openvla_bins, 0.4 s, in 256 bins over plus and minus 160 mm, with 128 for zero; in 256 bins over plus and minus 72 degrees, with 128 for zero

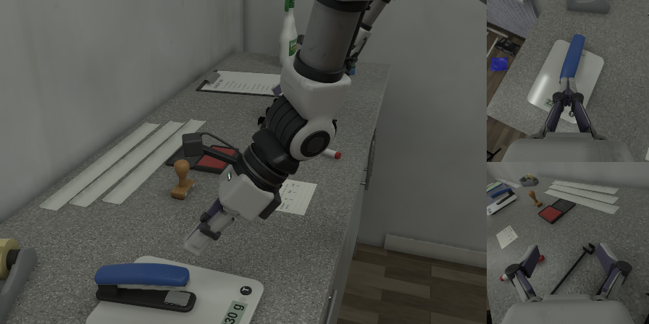R 106 -176 1285, -76 59 -26, -46 -21 86, 96. L -66 110 673, -62 71 32, -7 -46 89, 0. Camera 533, 0 -89 -46

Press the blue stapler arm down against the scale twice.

127 128 128 128 128 128 255 108 153 139 128 128 128 1
